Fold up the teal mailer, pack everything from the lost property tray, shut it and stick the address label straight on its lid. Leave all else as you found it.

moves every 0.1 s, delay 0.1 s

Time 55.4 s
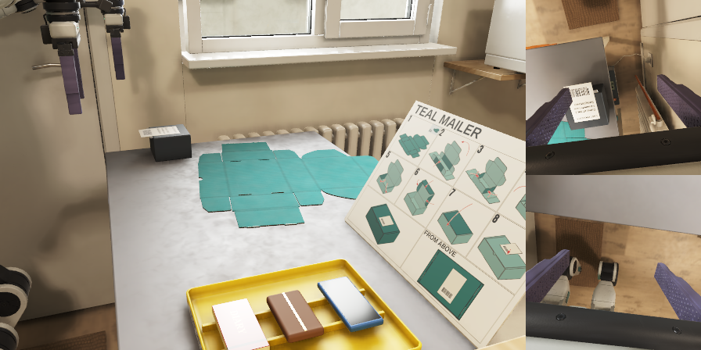C523 R400563496500600500531500405128e390507422 L393566600500600500469500595128e321511617

hold
B500500498
B500500492
B500500484
B500500475
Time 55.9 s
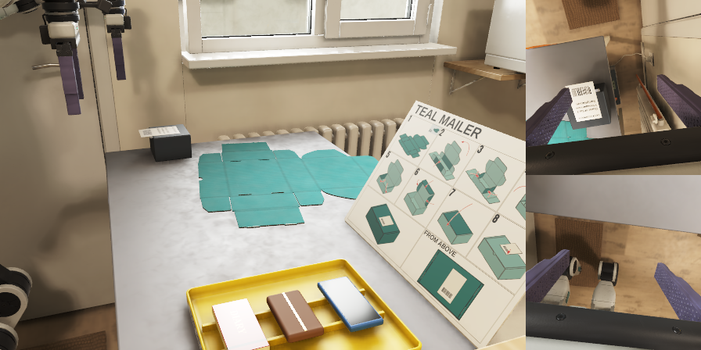C523 R400563494500600500530500405128e389507421 L395566598500600500470500595128e322511616

R500500499 L501500499 B500500467
B500500460
B500500454
B500500447
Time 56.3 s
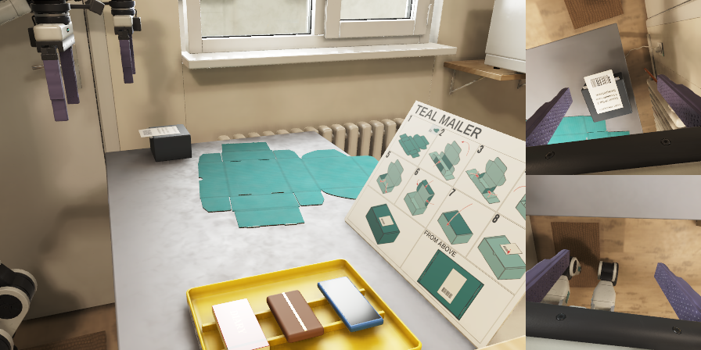C523 R400563482500600500519500402128e382507412 L406566586500600500481500598128e334511613

R500500499 L500500499 B500500441
B500500436
B500500431
B500500427
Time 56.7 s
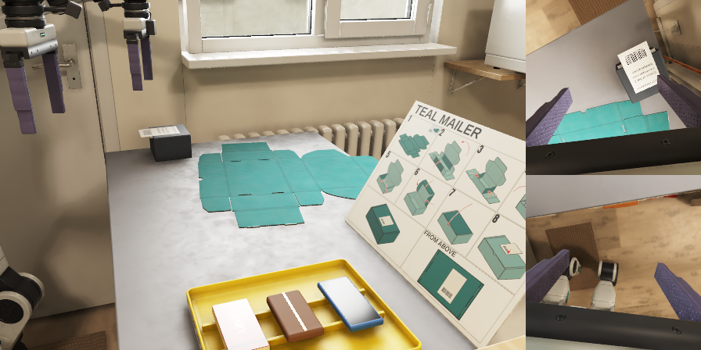C523 R396563462500600500500500400128e366507397 L421566562500600500499500600128e355511603

B500500424
B500500422
B500500420
B500500419
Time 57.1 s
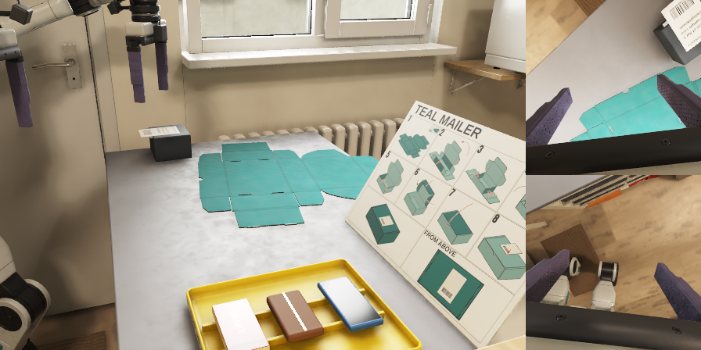C523 R385563437500600500477500403128e341507381 L434566529500600500523500597128e379511584

L500500499 B500500420
B500500421
B500500422
B500500424
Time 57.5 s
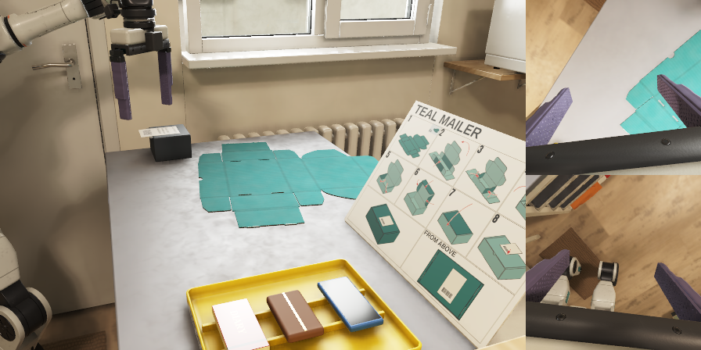C523 R369563416500600500453500412128e312507372 L438566492500600500546500589128e399511559

B500500427
B500500432
B500500437
L501499501 B500500442
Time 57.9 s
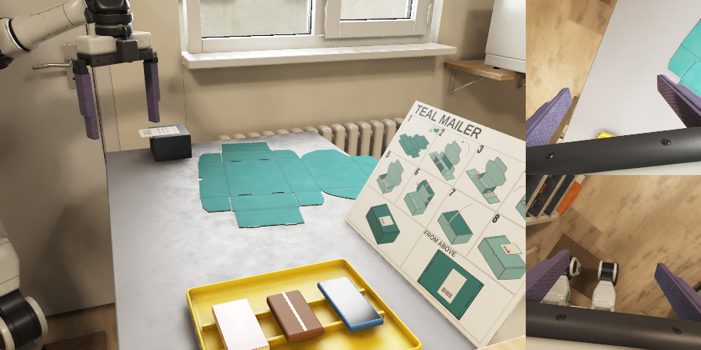C523 R350563400500600500435500424128e285507370 L435566460500600500565500576128e411511533

B500500448
B500500455
L500500501 B500500462
B500500469
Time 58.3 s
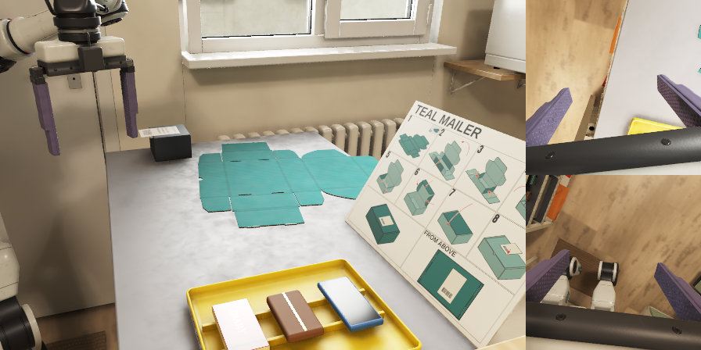C523 R335563392500600500424500435128e265507373 L428566438500600500576500565128e416511513

R501500500 B500500476
B500500484
R501500501 L501500501 B500500493
B506500499
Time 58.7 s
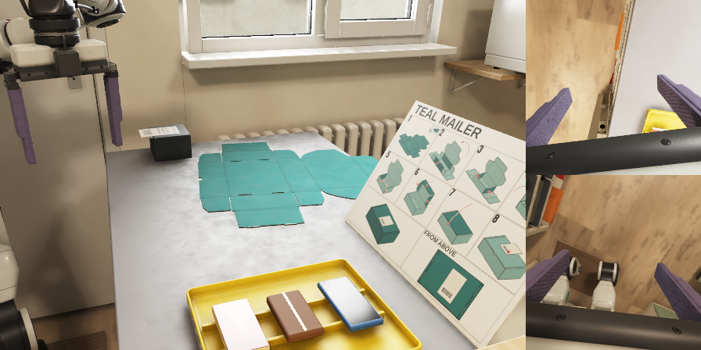C523 R328563390500600500420500440128e256507375 L424566430500600500580500560128e417511504

B519500500
B534500499
B546500499
B552500499
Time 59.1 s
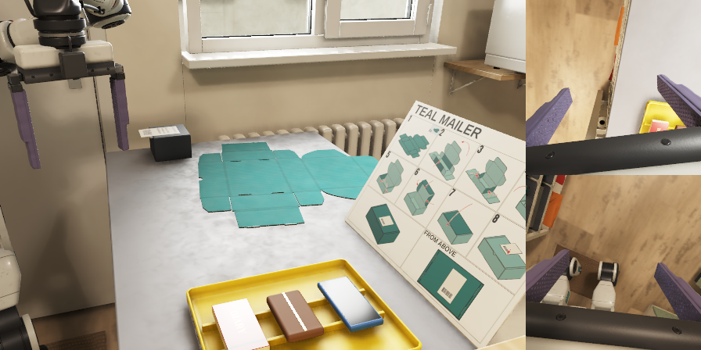C523 R334563382500600500420500440128e260507369 L430566421500600500580500560128e422511497

L500501500 B552500499
B546500499
B534500499
B518500499
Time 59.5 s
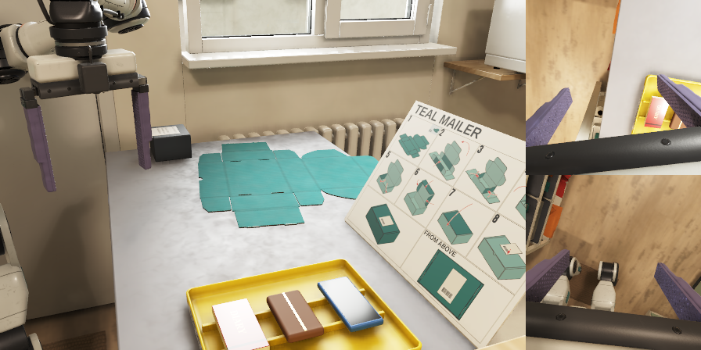C523 R348563364500600500420500440128e273507351 L444566403500600500580500560128e435511479

B504500501
B499500507
B501500516
B504500524
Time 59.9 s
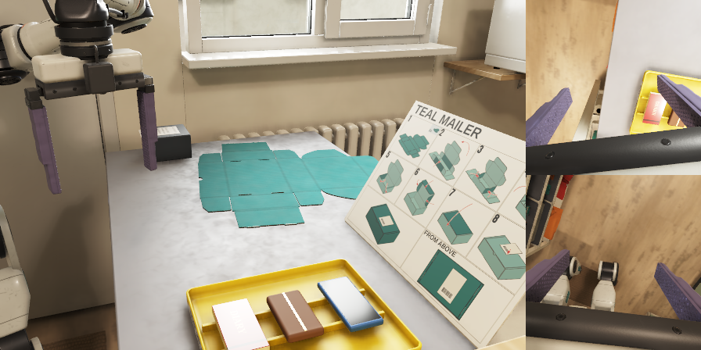C523 R350563363500600500421500439128e277507347 L445566403500600500579500561128e438511476

B505500531
R501500500 L500500501 B506500538
B508500545
B509500552
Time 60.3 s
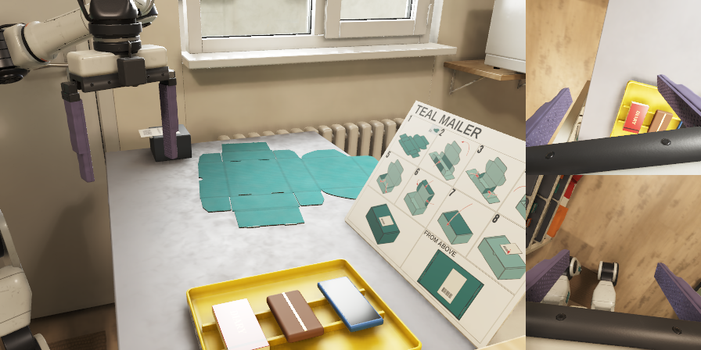C523 R362563365500600500427500431128e289507343 L453566416500600500572500569128e438511487

L501500500 B510501558
R500500501 B510501564
B511501568
L500500501 B511500572
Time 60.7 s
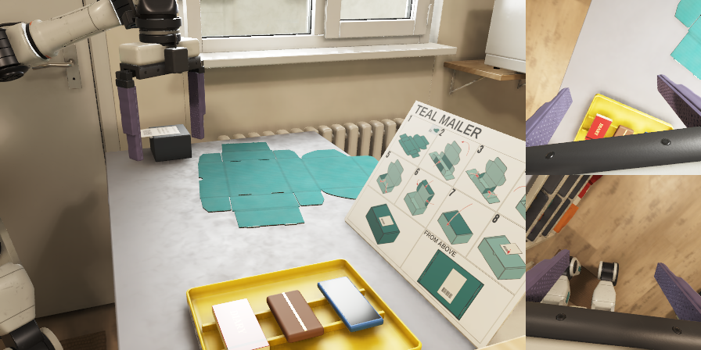C523 R383563373500600500442500419128e314507338 L463566440500600500558500581128e435511506

B512501575
B512501578
B513501580
B513501581
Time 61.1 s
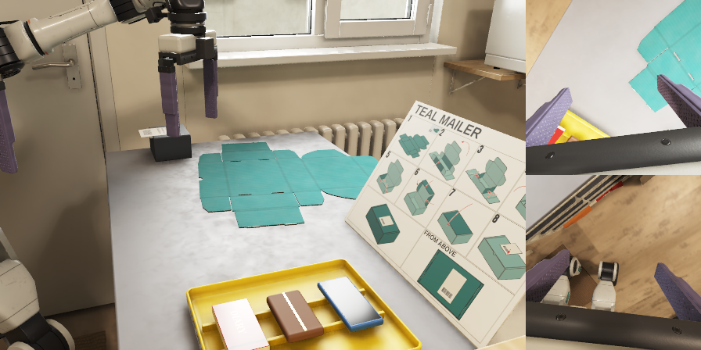C523 R407563389500600500462500407128e347507339 L468566473500600500538500593128e426511530

L500500500 B513501581
B513501580
B512501579
B512501577
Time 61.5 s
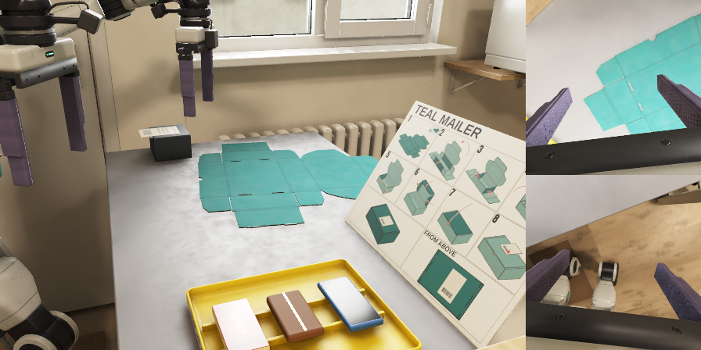C523 R427563411500600500486500401128e381507348 L465566508500600500513500599128e410511552

B512501573
B511500569
B510500565
B509501561
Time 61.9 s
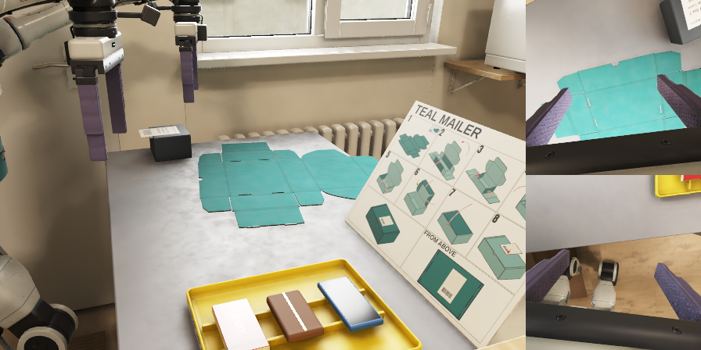C523 R439563434500600500509500400128e410507363 L455566537500600500491500600128e391511569

B509501555
B508500548
L501500499 B507500542
B505500535
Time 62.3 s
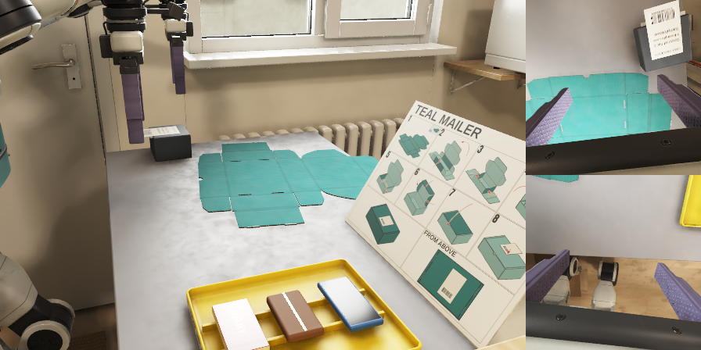C523 R445563453500600500525500403128e429507379 L444566557500600500475500597128e375511578

B504500527
R500500499 L500500499 B503500519
B502500511
R500500499 L501500499 B503500504
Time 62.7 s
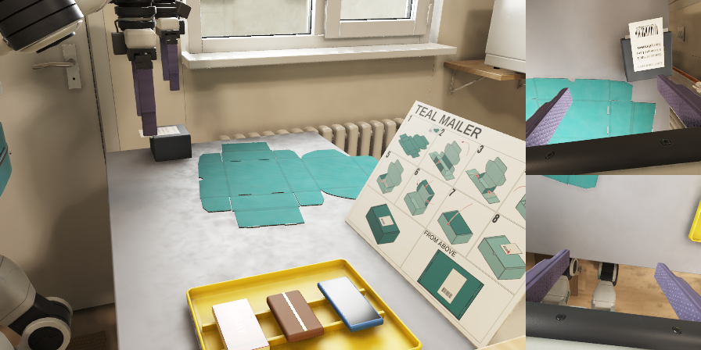C523 R446563462500600500532500405128e437507388 L438566565500600500468500595128e366511581

B511500500
B523500499
B528500500
B521500501
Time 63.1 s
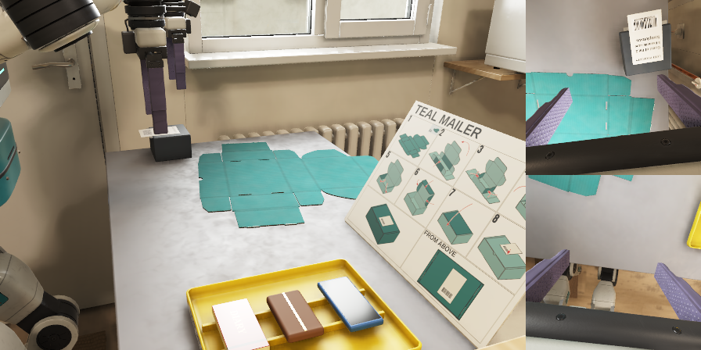C523 R453563464500600500532500405128e442507390 L444566567500600500467500595128e370511583

hold
hold
hold
hold
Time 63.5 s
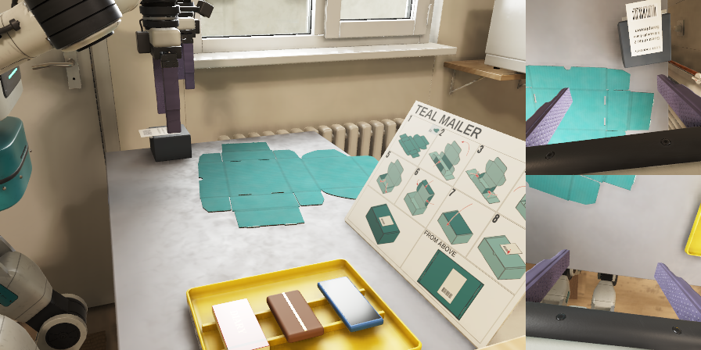C523 R456563465500600500533500405128e447507392 L447566569500600500467500595128e375511585

hold
hold
hold
R500504500e500504500 L500504500e500504500
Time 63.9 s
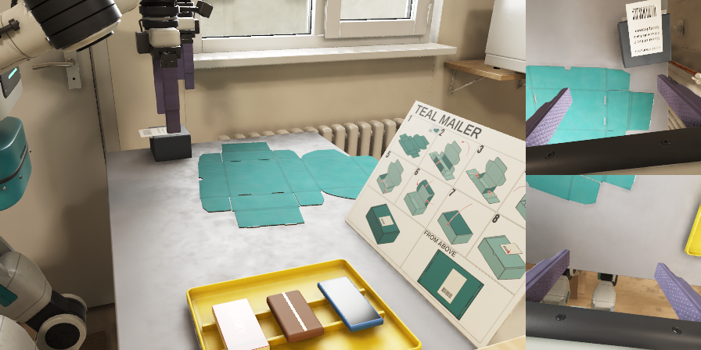C523 R456563465500600500533500405128e447507391 L447566569500600500467500594128e375511585

R500512500e500511500 L500512500e500511500
R500519500e500518500 L500519500e500518500
R500524500e501522500 L500524500e500522501
R500525500e501522500 L500525500e500522501
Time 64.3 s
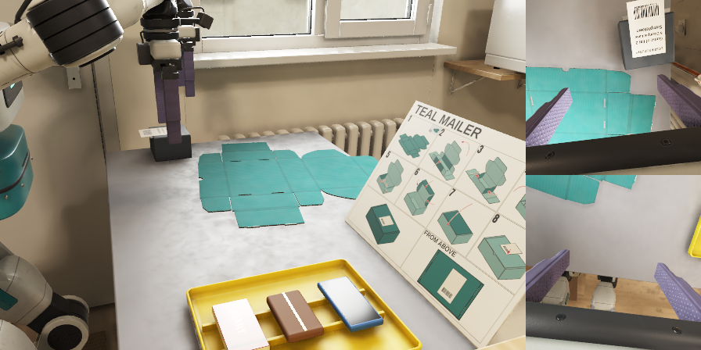C523 R456570465500600500533500405128e447511391 L448572569500600500467500594128e375515585

R500522500e500521500 L500522500e500521500
R500520500e500521500 L500520500e500521500
R500519500e500520500 L500519500e500520500
R500518500e500519500 L500518500e500519500
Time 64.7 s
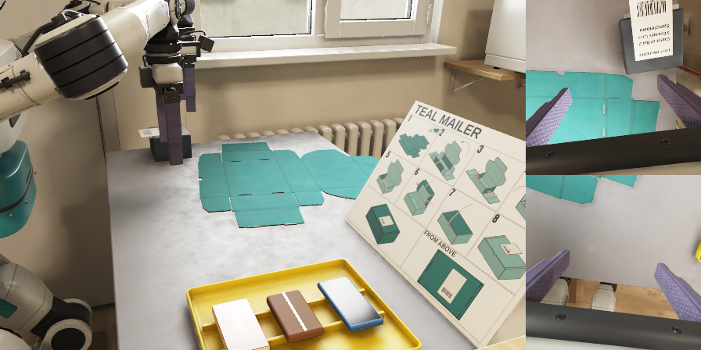C523 R456580465500600500533500405128e448521391 L448582569500600500467500595128e375525585

R500513500e499516501 L500513500e500517499
Re499509501 L500506500
hold
R500500500
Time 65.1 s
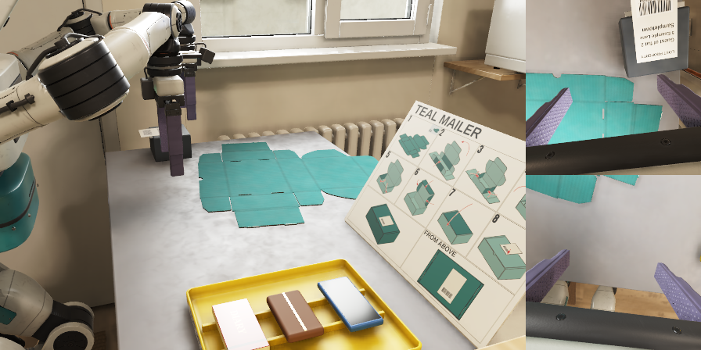C523 R456584465500600500533500405128e447528391 L448587569500600500467500594128e375532585

hold
hold
R502505511500510500493 L508504498500483500500
R503509523501521500486 L517507496500467500500
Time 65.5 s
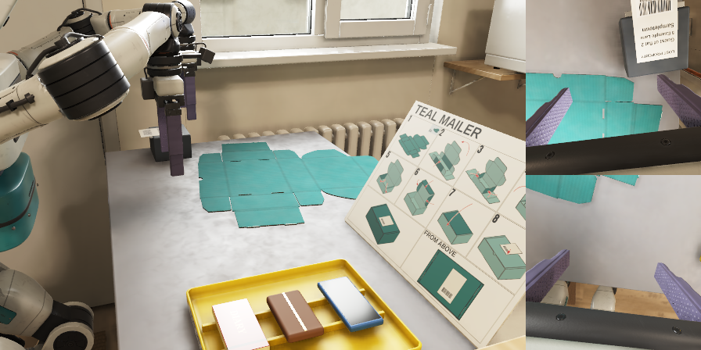C523 R456584466500600500530500405128e447528391 L448587569500600500464500593128e375532585

R504511528501524500500 L521510495500462500500
R504510527501524499478 L520509494500462500500
R504509527501524499500 L519508494500461500500e516499487
R505510526501524499493 L519509494500461500500e516498486
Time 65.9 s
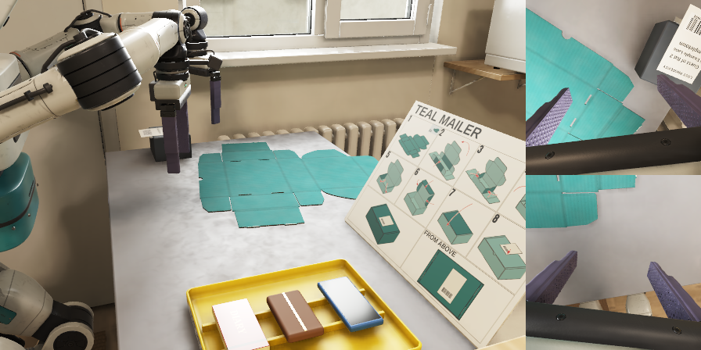C523 R458589478501600501494501400106e449527401 L457591566499600500418500558128e383532580

R505510527501524499500 L520509495500462499500
R505510527501524499493 L520508494500462499500
R504510527501524499500e497498525 L519508495500462500500
R504510526501524499492e496499524 L519508495500462499500
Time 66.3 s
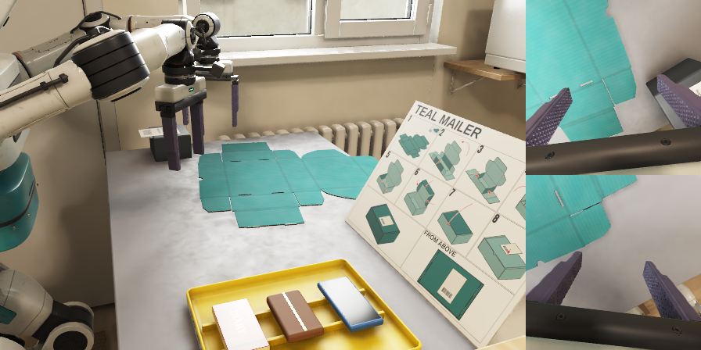C523 R460593490502600501458501409092e449527413 L465595563500600500400500502128e390532574

R505509527502524499500e496501524 L519508494499462498500
R504509526502524500493 L518508494499461498500
R504509526501524499500 L518508495499461498500
R504510526501524499493 L519507495499462497500
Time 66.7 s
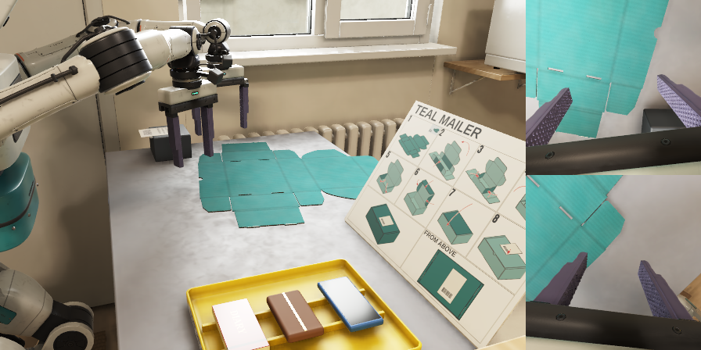C523 R462597501503600501427503431077e447528425 L473598561502600499416501445128e397534567

R504510527501524499500 L518507496499462497500
R505510527501524499492 L518508495499462498500
R505511526502524499500 L518508495499462498500
R504512524502522499500 L518508496499462498500
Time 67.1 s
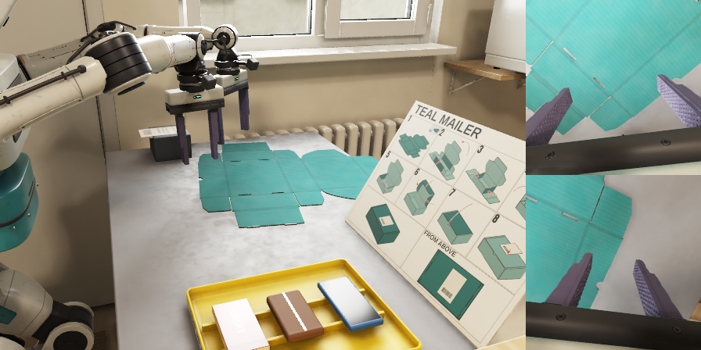C523 R464602513504600500407504463062e444531438 L482602559506600499461501408128e402537561

R503515518501517499500 L516509496499463498500
R502520512500510499500 L514513497499466497500
R502523506501504499500 L510524498500479498500
R500523502501501500497 L505532499
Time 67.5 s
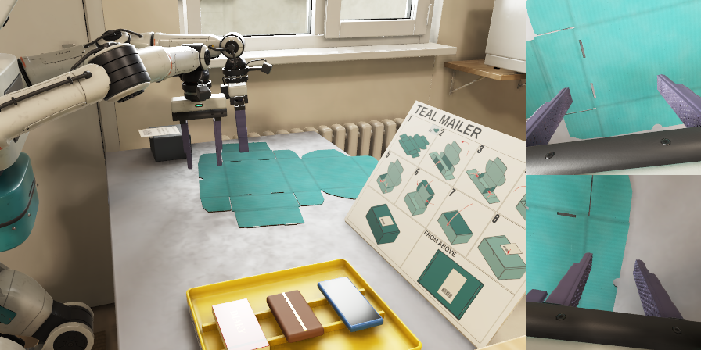C523 R465609520505600500401505484062e440536448 L488607557509600501513500401128e407541554

R500514500500500500497 L502523499
R500504500500500500497 L501507500
R500499501500500499497
hold
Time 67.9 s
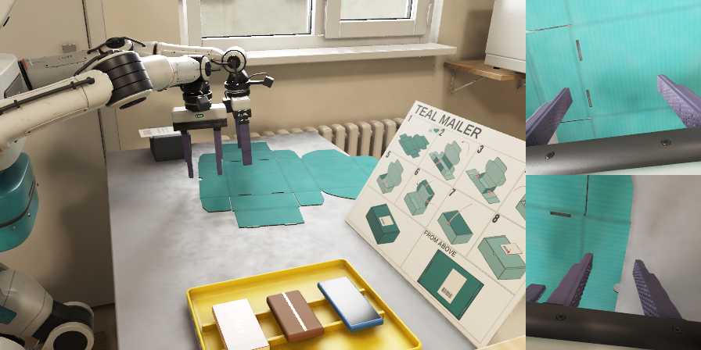C523 R465614520505600501401505485059e441539448 L489615557509600502515500401128e408546554

R500500500
hold
hold
hold
R501509501 L500512500
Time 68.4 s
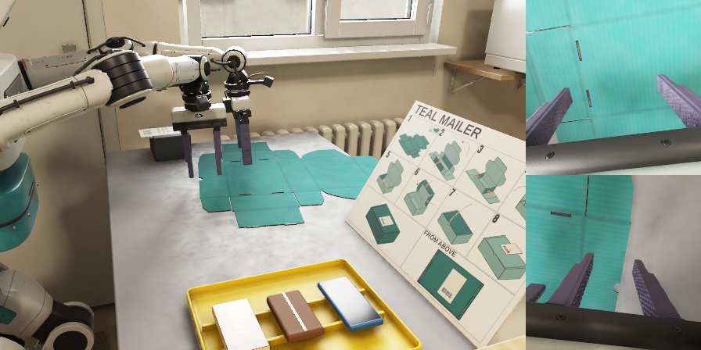C523 R465614520506600500401506485059e441539448 L489615557509600502515500401128e408546554

R502517501 L501523501
R501514501 L501523501
L500515500
L500508500
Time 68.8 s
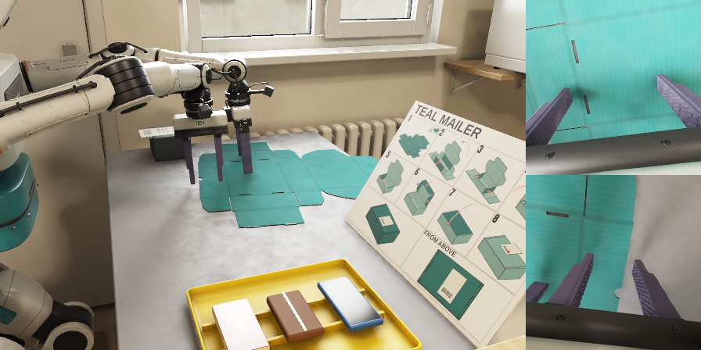C523 R466619521505600500401505485059e441542449 L489622557509600501515500401128e408549554

L500506500
hold
hold
hold
R502510500 L500513500
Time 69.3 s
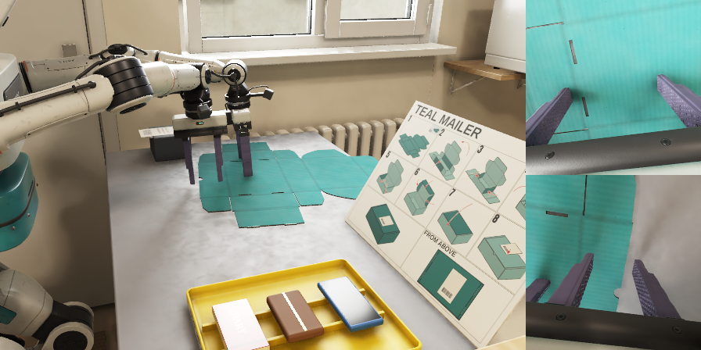C523 R465619521506600500401506485059e441542449 L489623557509600501515500401128e408550554

R505518500 L500519500
R508515502500500500500 L500520500
R511506503
R511502503
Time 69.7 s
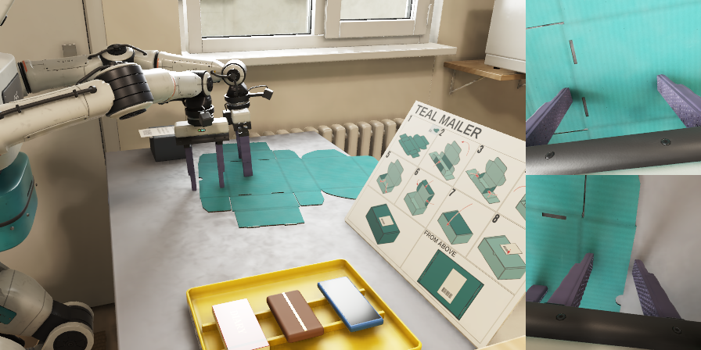C523 R467624521506600501401506485059e442545450 L489623557510600501515500401128e409550554

R510500502
R510495502
R509489502
R510483503501501497500 L499520500
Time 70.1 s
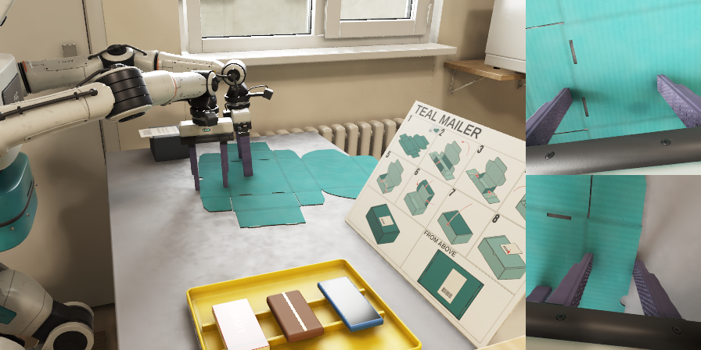C523 R469623521504600500401504484060e441546451 L489623557510600501516500401128e409551554

R512480503502501495500
R514479503502501493500
R511482502501500493500
R492495501501500491500e500478489
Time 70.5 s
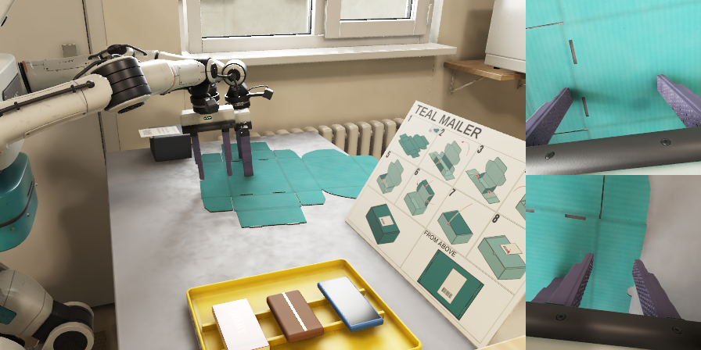C523 R472614521510599502402511485059e440541450 L489623557510600502516500401128e409550554

R477509498502500490500e501475486
R479520497502500489500e500484491
R490524498501500490500e498494498
R500516501501500495500
